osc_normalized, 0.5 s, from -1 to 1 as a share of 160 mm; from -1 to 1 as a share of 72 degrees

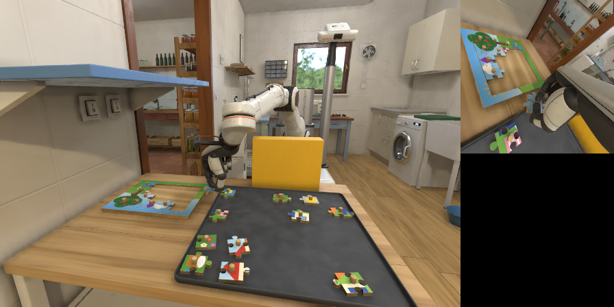R 608 -320 59, -4 -2 -100, -80 -60 5, 0, tips 24 52 154, 26 79 156, 9 63 90, -14 59 81, -31 59 73. Base. Camera 1303 -128 377, -95 -18 -26, -19 98 -1

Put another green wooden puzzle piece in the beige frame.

[0.035, -0.703, -0.013, -0.001, -0.001, 0.254, 1.00, 0.000, 0.000, 0.000, 0.000, 0.000, 0.000, 0.000, 0.007, -0.006, -0.003, 0.007, -0.003, 0.000, 0.000, 0.000, 0.000, 0.000, 0.000]
